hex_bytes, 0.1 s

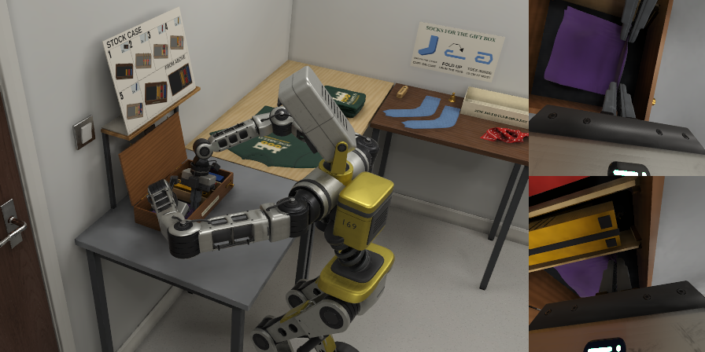R -179 1162 1558, -12 95 -27, 91 -1 -42, 4. L -221 1161 1467, 20 88 44, 91 0 -41, 4. Base. Camera 1199, 3 55 84, 100 -6 0

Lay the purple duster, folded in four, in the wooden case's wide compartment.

7FC8027FC800800800C68800800800800800800C50800800800
